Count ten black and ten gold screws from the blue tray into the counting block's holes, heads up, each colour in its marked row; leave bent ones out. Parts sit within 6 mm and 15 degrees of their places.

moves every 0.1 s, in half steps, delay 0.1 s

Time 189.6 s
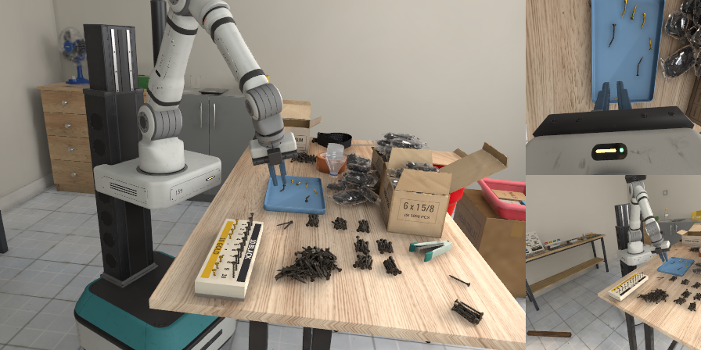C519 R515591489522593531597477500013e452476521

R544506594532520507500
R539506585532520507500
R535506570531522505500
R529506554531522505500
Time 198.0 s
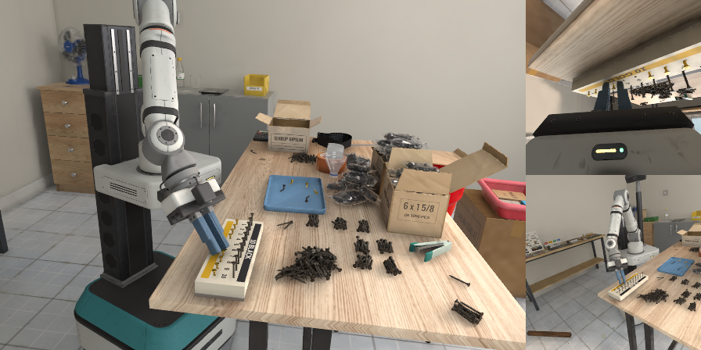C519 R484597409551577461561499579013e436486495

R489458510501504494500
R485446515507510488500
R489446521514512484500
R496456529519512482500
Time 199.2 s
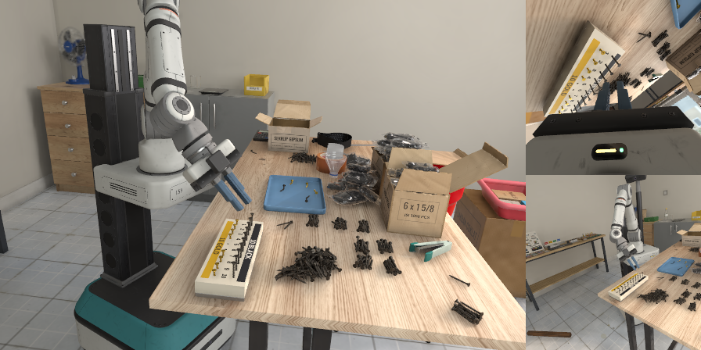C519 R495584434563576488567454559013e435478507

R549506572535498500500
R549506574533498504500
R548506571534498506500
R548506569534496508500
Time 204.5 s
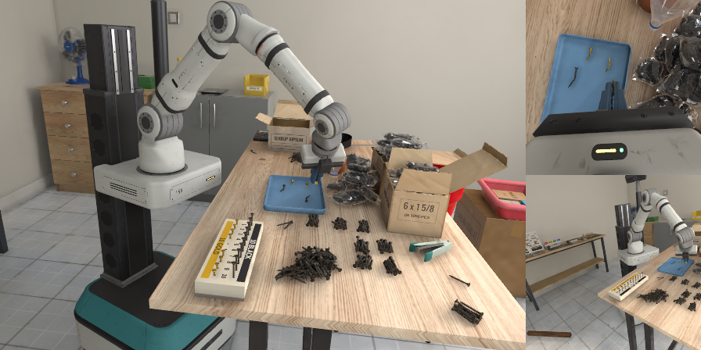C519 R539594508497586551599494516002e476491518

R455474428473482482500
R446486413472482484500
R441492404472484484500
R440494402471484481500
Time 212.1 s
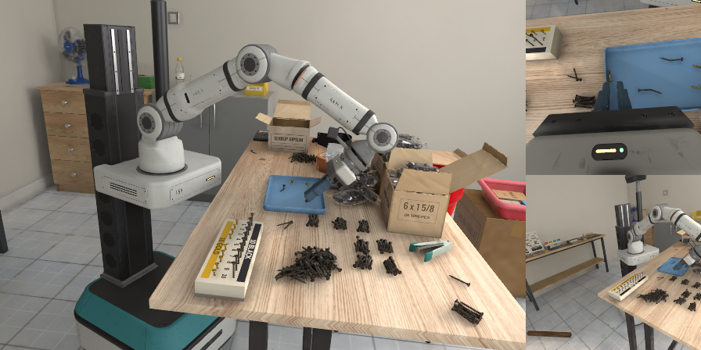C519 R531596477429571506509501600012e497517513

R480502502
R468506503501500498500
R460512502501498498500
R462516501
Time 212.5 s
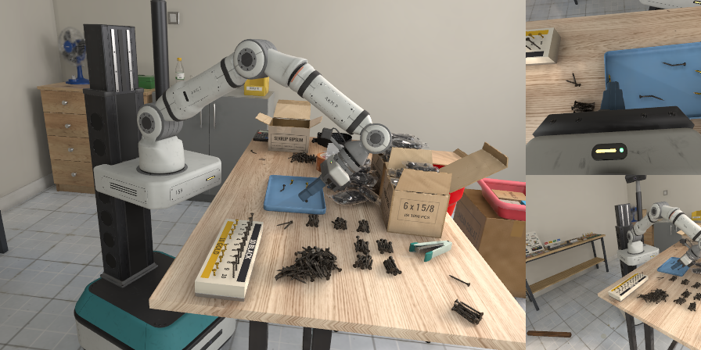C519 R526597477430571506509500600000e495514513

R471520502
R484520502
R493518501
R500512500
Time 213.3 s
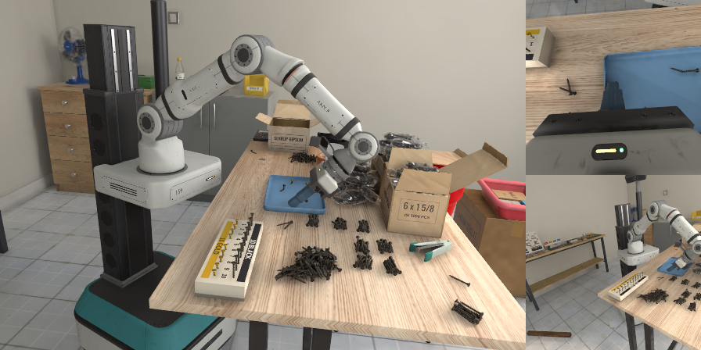C519 R521602478430571506508501600000e493511512

R502502510
R501502512
R501502507
R502500505
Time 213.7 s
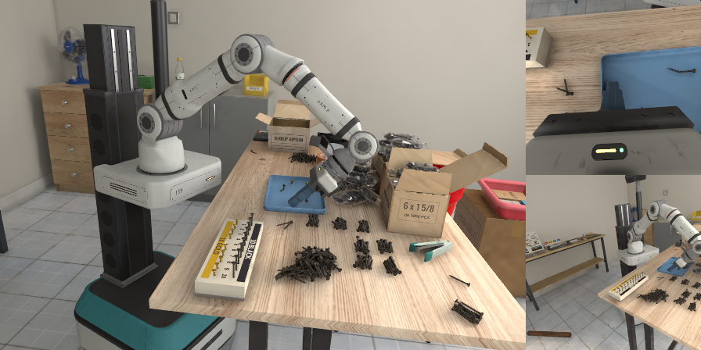C519 R521602479430571505508501600000e494511513

hold
R502498501
R500494500
R498494495
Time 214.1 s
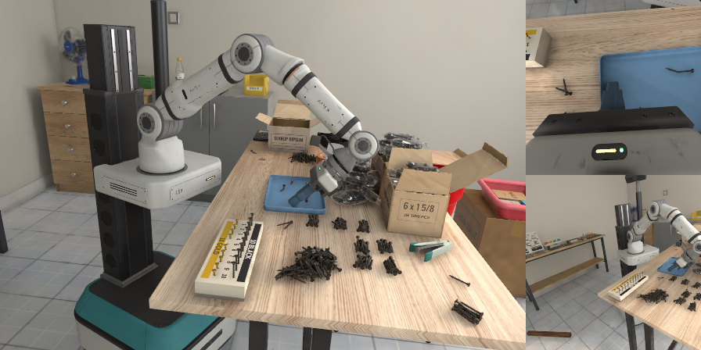C519 R521602480430571505508501600000e494511514

R496496489
R497502488
R498506495
R501506503
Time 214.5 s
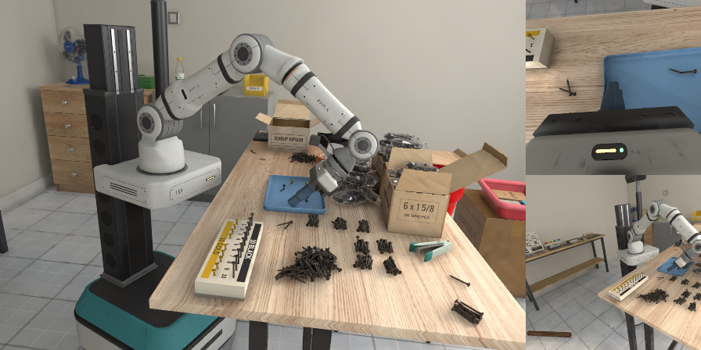C519 R521602478430571506508500600000e493511513

R501504507
R501504512
R501502518
R503502519
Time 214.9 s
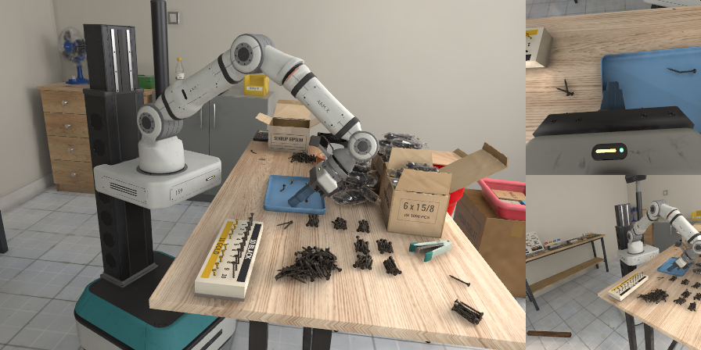C519 R521602479430571506508501600000e493511513

R503502514
R503502508
hold
hold
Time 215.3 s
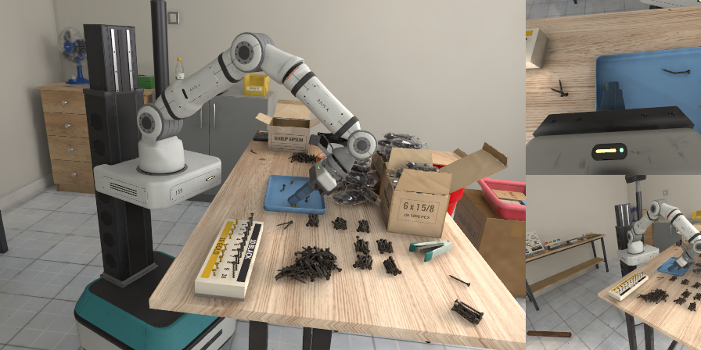C519 R521602482430571505508501600000e493510514

R502500501
R502498501
R502496501
R502492501
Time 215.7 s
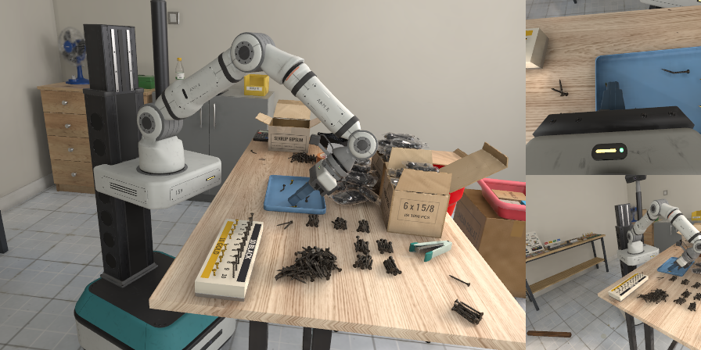C519 R521602482430571506508501600000e493510515

R500488500501500498513
R502486501500498500500
R504484502500496500500
R512486503500488500500
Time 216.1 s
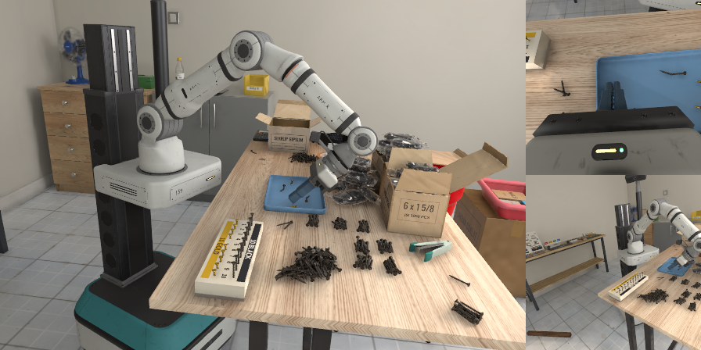C519 R522600482430571505507500600007e493509515

R519486502500476500500
R525490502500468500500
R529492504500466500500
R527494503498466499500
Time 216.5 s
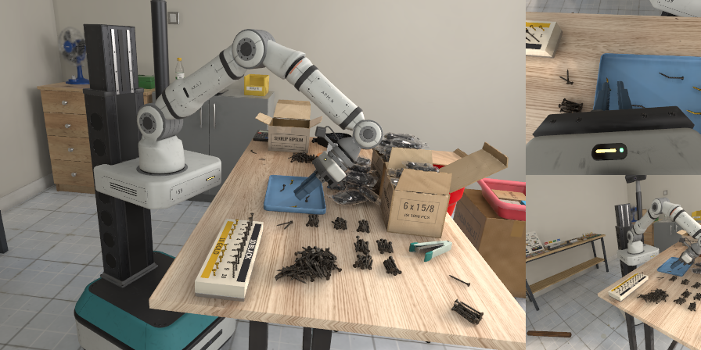C519 R526597482430571493490500600013e494508519

R523496501498466499500
R515496500500472500500
R509498500500478500500
R504498500500486500500
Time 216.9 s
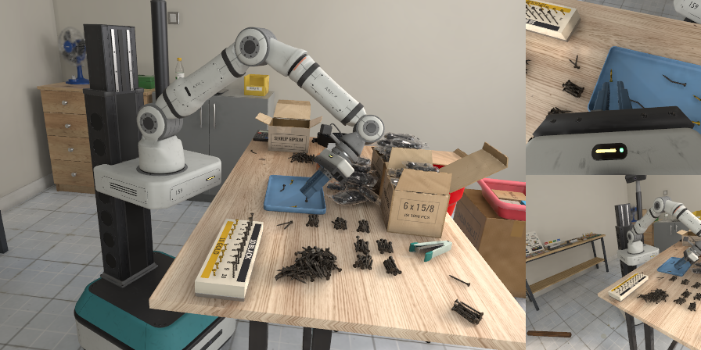C519 R530596483433571478469501595013e495507524

hold
R500500500500498500500
hold
hold
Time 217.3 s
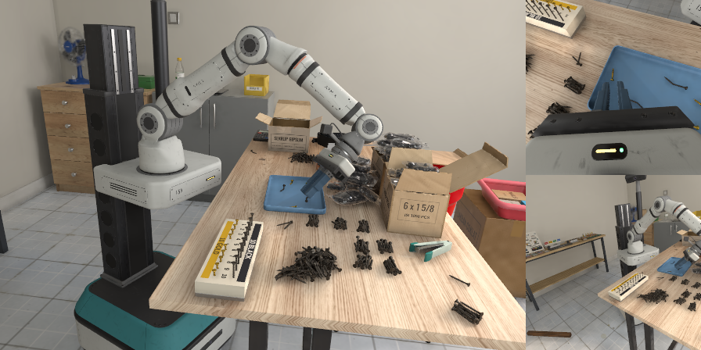C519 R530596483435571475464501593013e495506525

R492502499
R485504495
R473510492
R465516489
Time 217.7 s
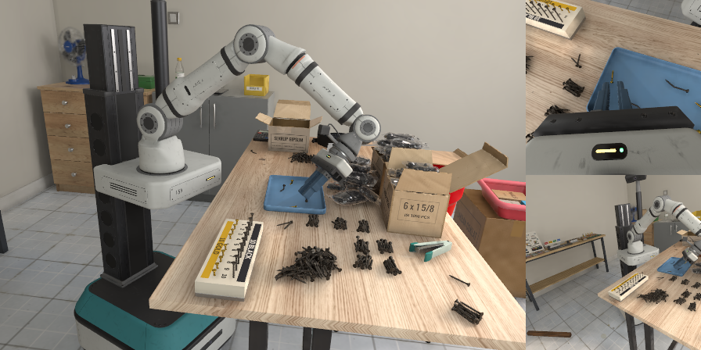C519 R528597482435571475464501593013e494505525

R464520488
R470520489
R479518493
R486514496
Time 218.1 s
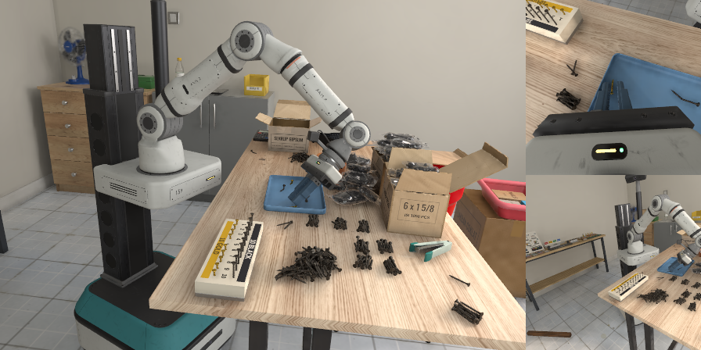C519 R522601480435571475465501594013e492503523

R493508497
R498504499
R500502500
R500500500500500500487
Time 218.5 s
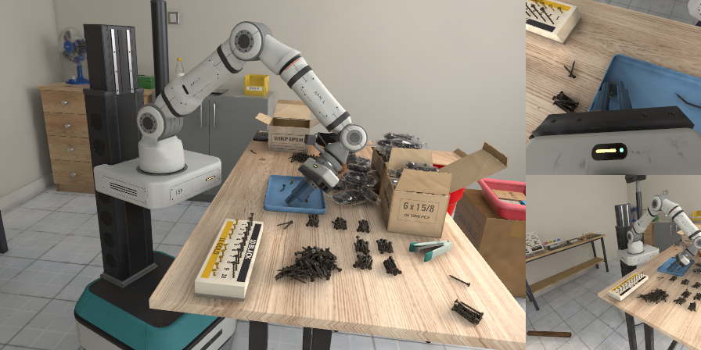C519 R520603479435571475465501594013e492503523

hold
hold
hold
hold
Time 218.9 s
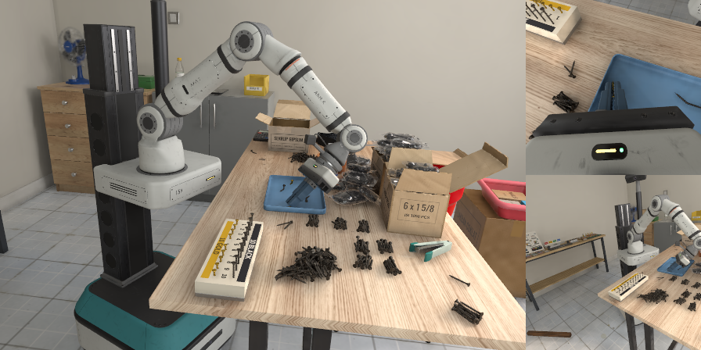C519 R520603479435571475465501594003e492503523

hold
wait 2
R500484500501500494500
R498466499502502486500
R493446495504506476500
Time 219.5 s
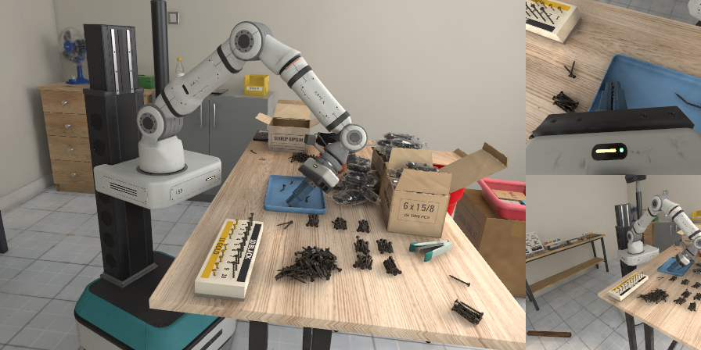C519 R521602479435572475465501593003e491502523

R490440489506508467500
R483444475507508464500
R472456459508508462500
R463472440507510464500
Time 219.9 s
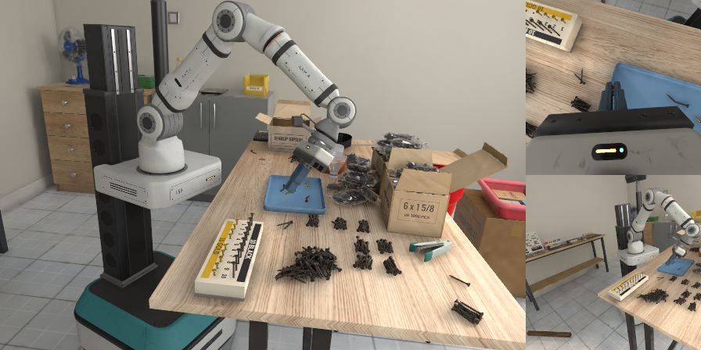C519 R519591477451585480469504595003e478490524

R457484429505510463500
R451492422505508463500
R450494419506508461500
R451494417506508461500
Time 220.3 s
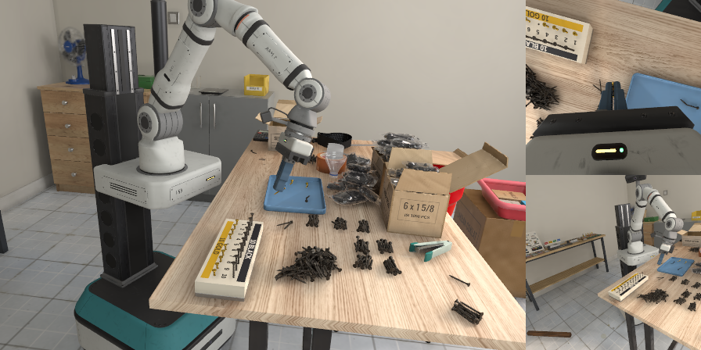C519 R510587463474596487477507597003e463482519

R451494417505508463500
R451494417505508463500
R450494419506510461500
R452494420506510461500
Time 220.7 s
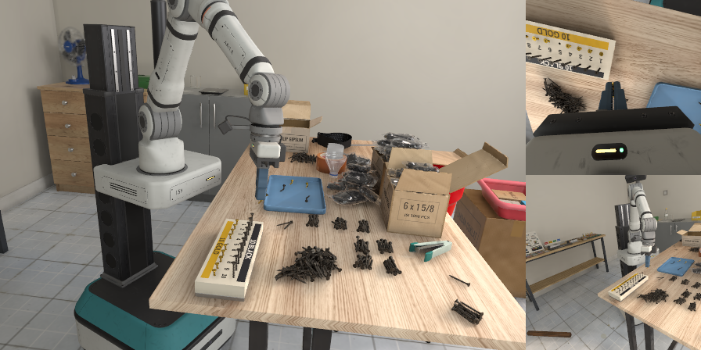C519 R500586446500600493485507599003e451479513

R452494420505508463500
R457496424505508463500
R461498430506508461500
R468504444506508461500
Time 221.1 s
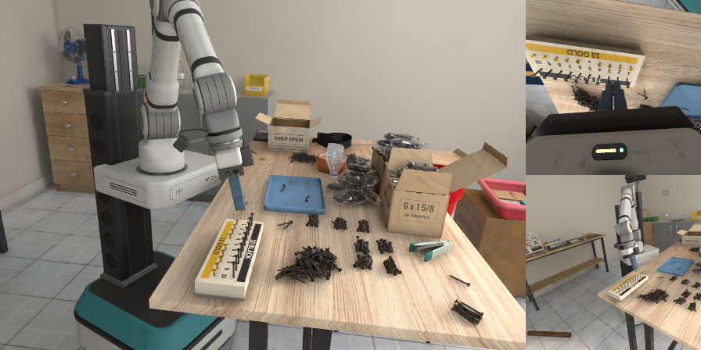C519 R491585430526597497493505600003e442481504

R475514456506508461500
R485528469505508463500
R493536482505508463500
R497534492506508467500
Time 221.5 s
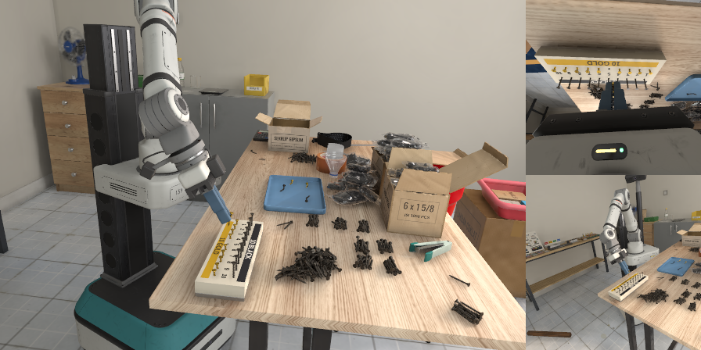C519 R485587420551586499500501600003e435485495

R499524497504506476500
R500510500501504487500
R502504501
R502500501500500500500
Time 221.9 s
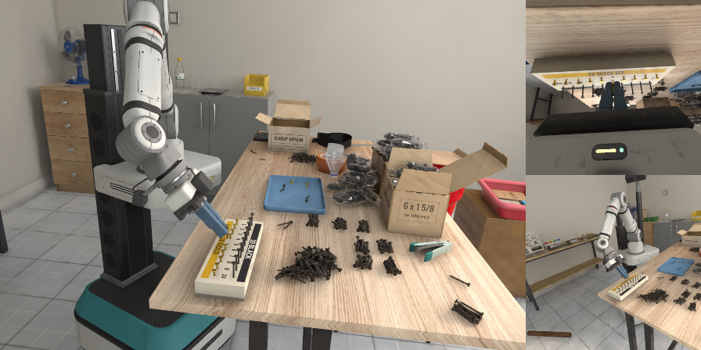C519 R485593419565576499505498600003e432489490

R500500500
hold
R500502500
R500506500
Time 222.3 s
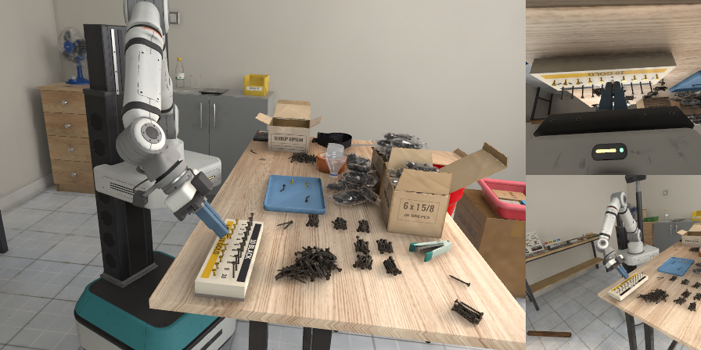C519 R485593419565576499505498600003e432489490

R500510500
R500510500
R500512500
R502512501
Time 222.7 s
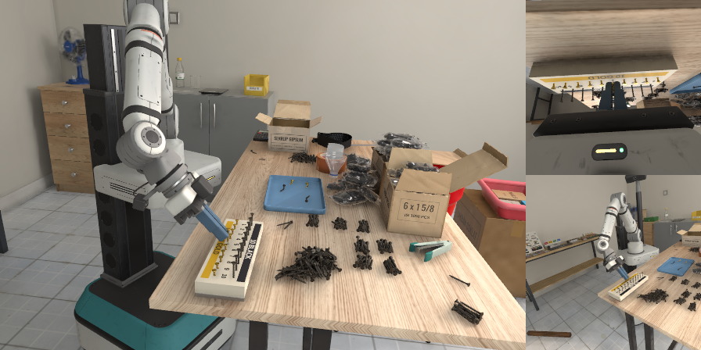C519 R485595419565576499505498600003e432490489

R500510500
hold
R499502502
hold
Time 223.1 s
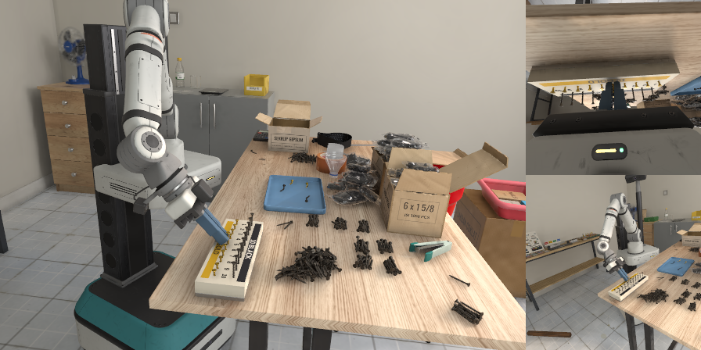C519 R485597419565576499505498600003e433491488

hold
R500500500500500500510
hold
hold
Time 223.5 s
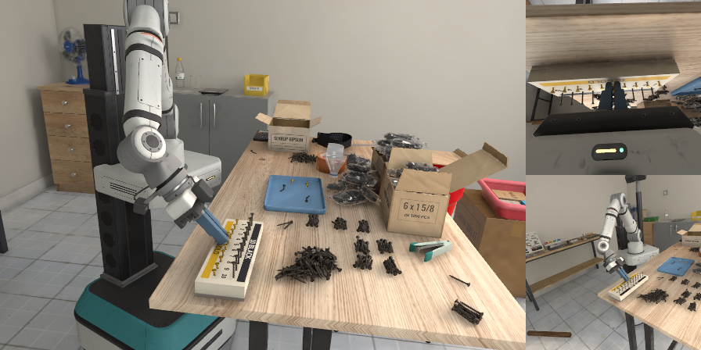C519 R485597419565576498505498600008e433491488

hold
R499496502
R493484501
R485468500
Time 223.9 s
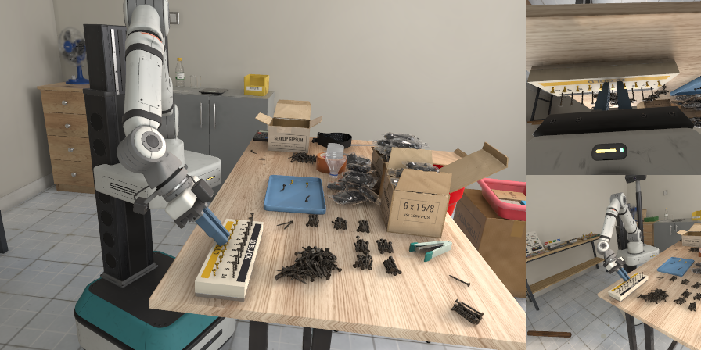C519 R485596419565576498505498600013e433491488

R476448500
R471432501500500500540
R466420503500498500540
R466416503500500500540
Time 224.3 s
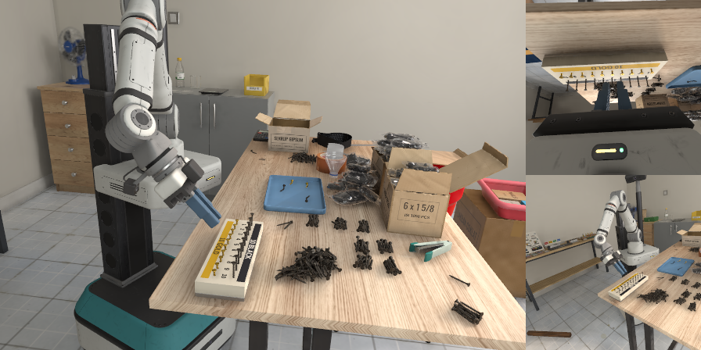C519 R480585419565576498505498600014e430486493

R467416501500500500540
R471420501500500500540
R476434500500500500540
R481448503500500500540
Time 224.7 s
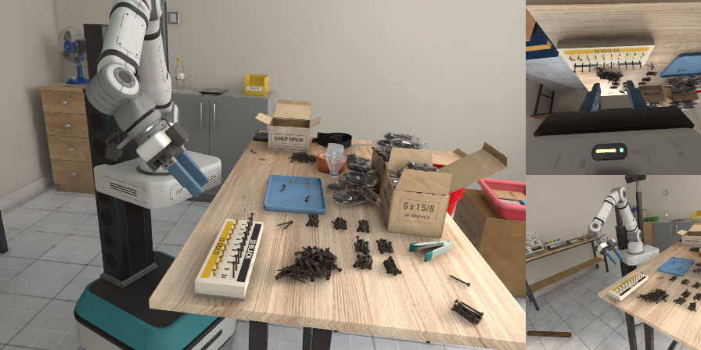C519 R473568419565576498505498600050e426481501

R488464501500498500540
R494478499500500500540
R498492499500500500537
hold
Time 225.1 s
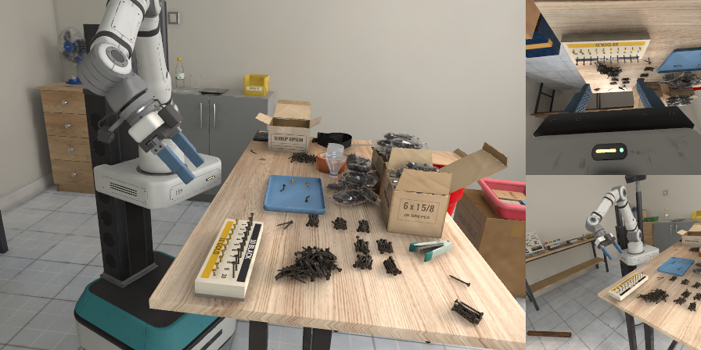C519 R471562419565576498505498600086e424478504

hold
hold
hold
hold
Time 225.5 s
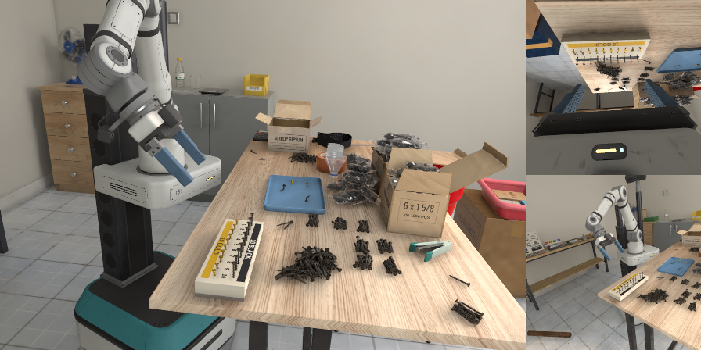C519 R471562419565576498505499600110e424478504

hold
hold
hold
hold
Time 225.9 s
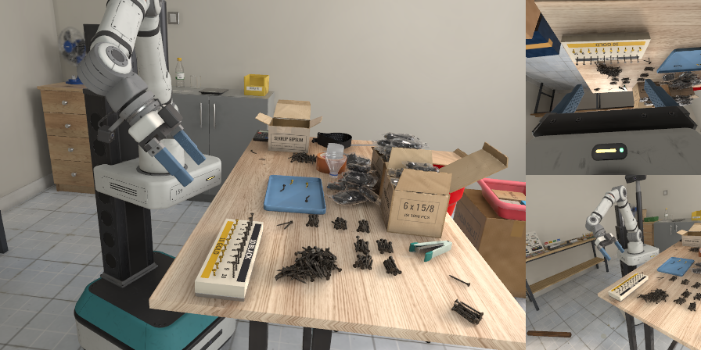C519 R471562419565576498505499600110e424478504

hold
hold
hold
hold
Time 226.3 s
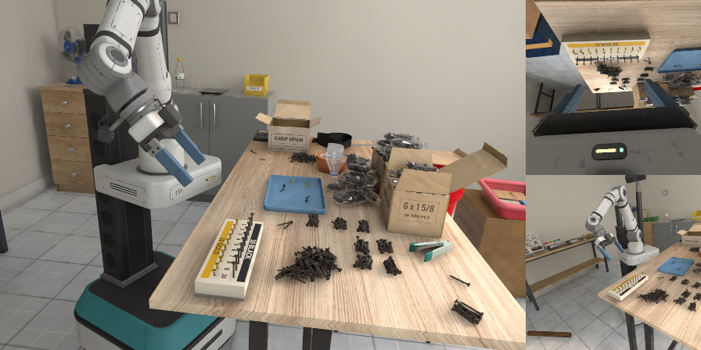C519 R471562419565576498505499600110e424478504

done
